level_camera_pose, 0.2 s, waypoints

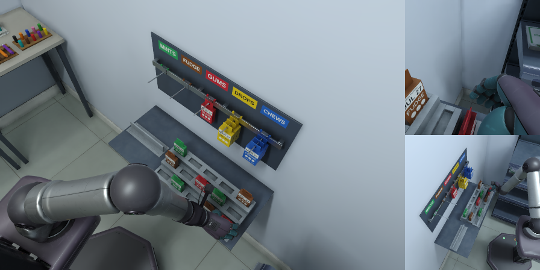R 137 1026 314, 35 84 41, 77 0 -64, 67, tips 15 6 125, 21 88 125, 4 88 125, -13 89 122, -27 90 109. Base. Camera 1144, 4 83 56, 100 -4 0
R534756329535584541577500436067t500500500i500500500m500500500r500500500l500500500 B500500500

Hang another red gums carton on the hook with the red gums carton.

R535765329535584541577500436062t500504500i500495500m500495500r500495500l500496500
